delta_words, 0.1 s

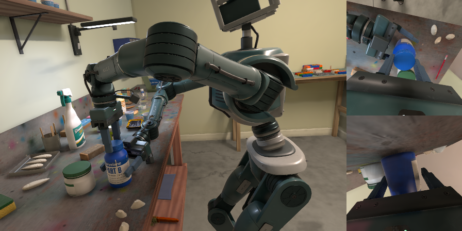R -210 339 595, -46 25 -85, 88 0 -47, 88. L -207 259 607, 0 100 -1, -17 -1 -99, 51. Base. Camera 392, -3 29 96, 100 10 0

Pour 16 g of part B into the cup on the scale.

R left 1 down 1 near 2 tipaway 0 L right 0 close 4 B500500500
